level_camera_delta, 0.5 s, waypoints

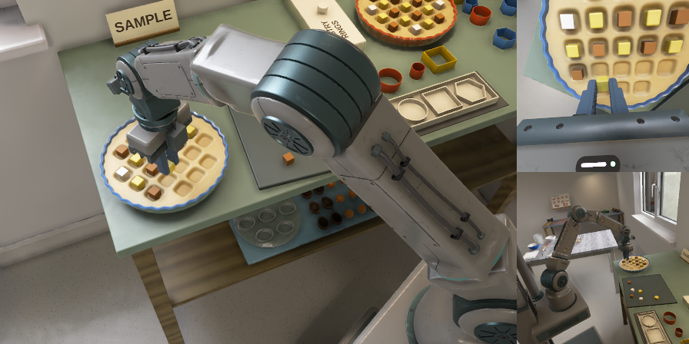R -158 750 560, 0 100 0, 53 0 85, 17. Camera 829, 0 81 58, 100 -1 0

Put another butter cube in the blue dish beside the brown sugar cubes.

R493507499501504501499
